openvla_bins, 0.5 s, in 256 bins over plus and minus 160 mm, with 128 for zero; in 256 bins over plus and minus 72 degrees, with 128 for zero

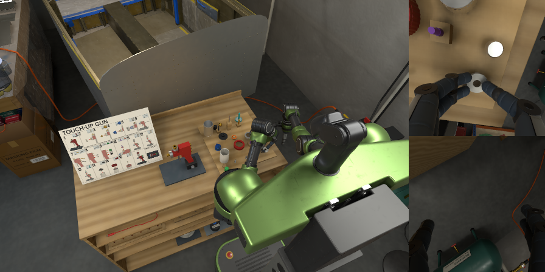R 521 -23 1734, 4 33 94, 2 -94 33, 126, tips 0 -75 146, 12 74 147, -12 74 147. L 333 64 1405, 1 61 80, 90 -36 26, 15, tips 0 16 144, 12 -16 145, -12 -17 146. Base. Camera 2066, -1 -61 -79

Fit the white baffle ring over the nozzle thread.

128 128 128 128 128 128 255 128 128 128 128 128 128 128 128 128 69 73 96 142 124 117 2 128 130 129 128 126 128 128 127 128 128 128 128
